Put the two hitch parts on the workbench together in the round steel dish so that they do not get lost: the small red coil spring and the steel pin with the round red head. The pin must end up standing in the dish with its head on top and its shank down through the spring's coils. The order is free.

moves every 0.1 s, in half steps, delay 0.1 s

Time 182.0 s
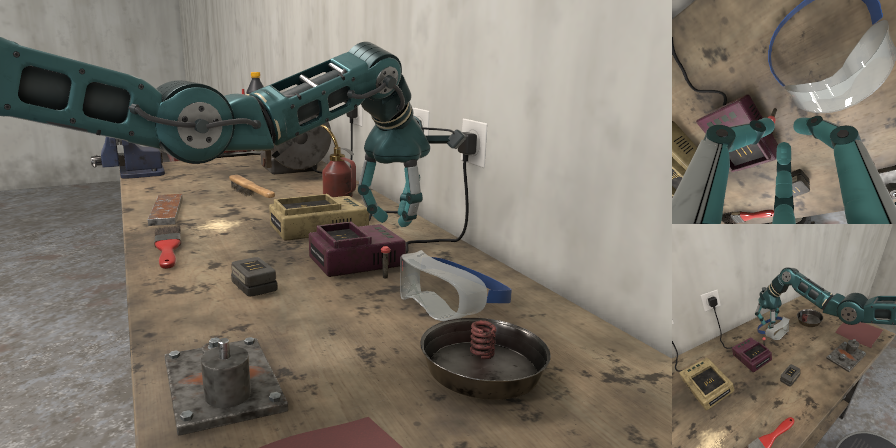C517 R518569482503600506444507418028t500478653i519511653m481511653e451523430

R487530522497496496500
R495516511
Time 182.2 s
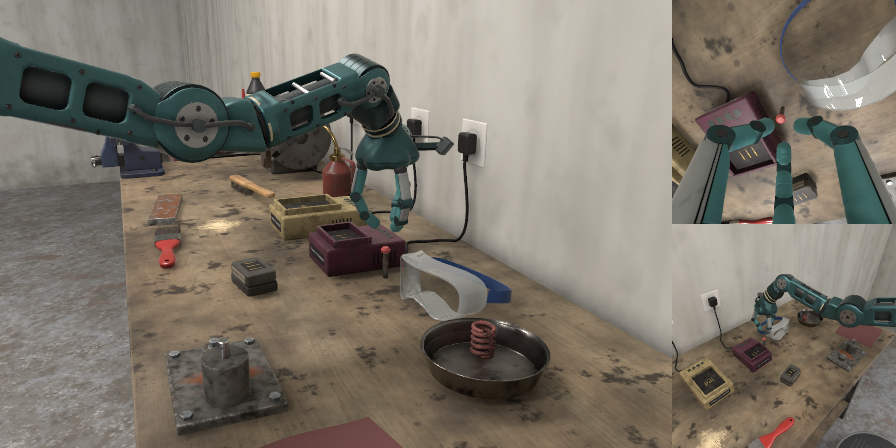C517 R517573486505600505445507417028t500478653i519511653m481511653e449524432

hold
R500500500
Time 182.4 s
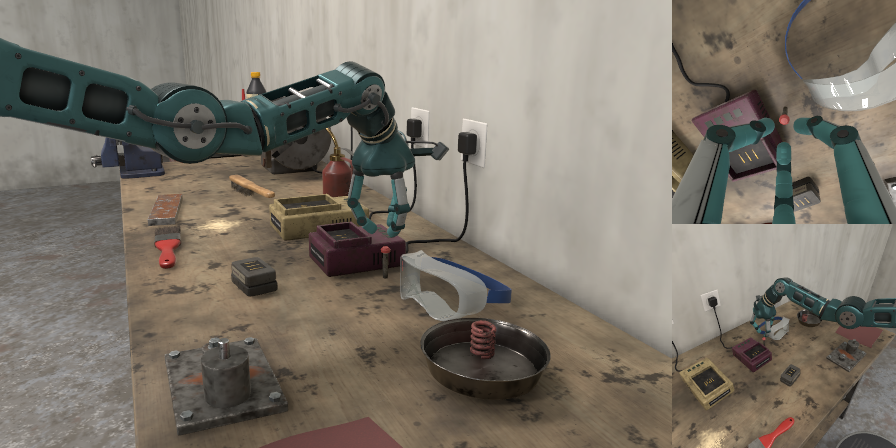C517 R516574487505600504446506416028t500478653i519511653m481511653e449524432

hold
R501502498
R500514500
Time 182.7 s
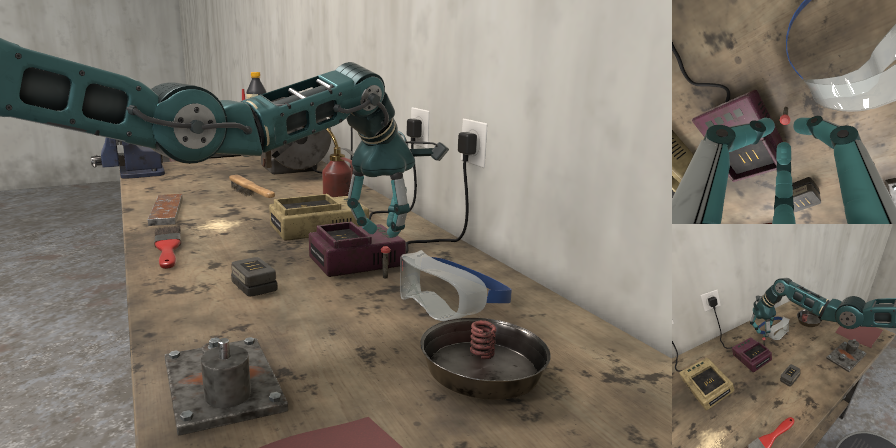C517 R516574487505600504446506416028t500478653i519511653m481511653e449524432

R500526500
R498536499
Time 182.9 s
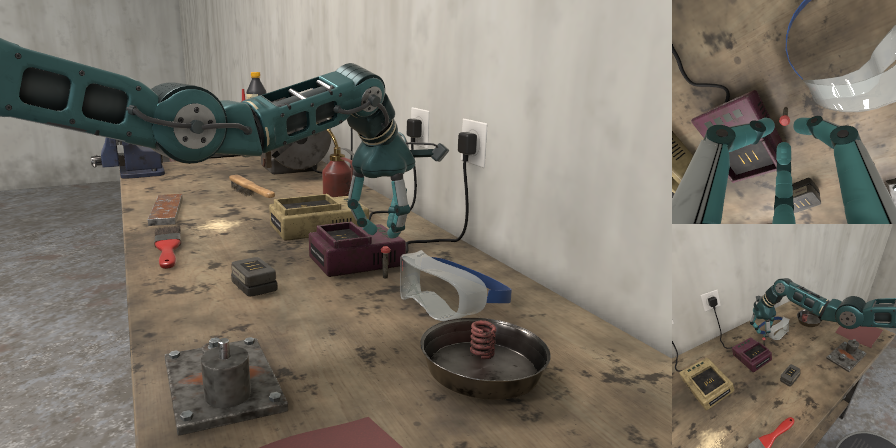C517 R516576487505600504446506416028t500478653i519511653m481511653e449524432

R500536500
R500534500
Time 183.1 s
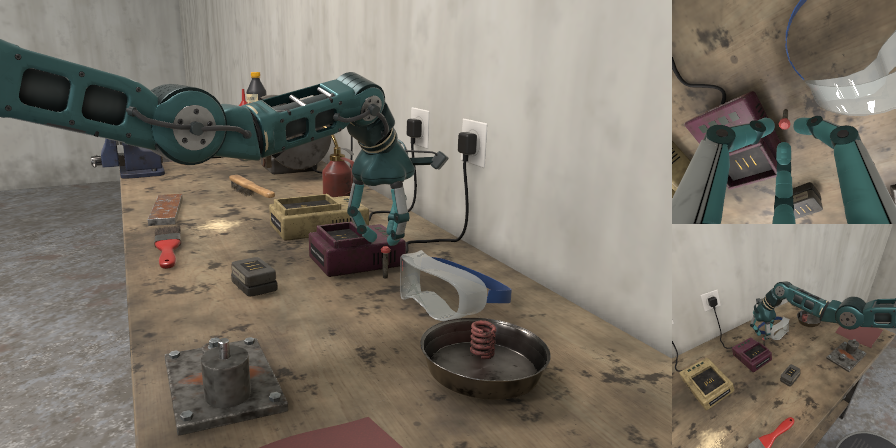C517 R516580486505600504446506416028t500478653i519511653m481511653e449525432

R500524500
R500514500
